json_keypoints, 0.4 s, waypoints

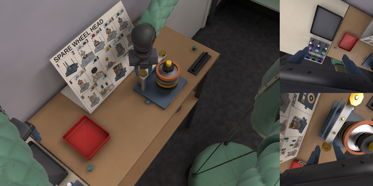R 610 65 1008, -1 0 -100, -85 -53 1, 42. L 709 593 1185, 0 0 -100, 0 -100 0, 110. Camera 298 659 1903, 26 -47 -84, -88 -47 -1
{"right": {"points": [611.1, 65.1, 1127.6, 636.5, 81.5, 1007.4, 584.1, 48.6, 1007.7]}, "left": {"points": [709.0, 593.3, 1305.3, 708.8, 528.1, 1185.4, 708.9, 658.1, 1185.2]}}

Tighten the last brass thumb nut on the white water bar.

{"right": {"points": [610.2, 65.6, 1128.2, 614.4, 96.2, 1008.2, 605.2, 35.0, 1008.3]}, "left": {"points": [709.1, 593.4, 1305.0, 709.0, 528.3, 1185.1, 709.0, 658.3, 1184.9]}}
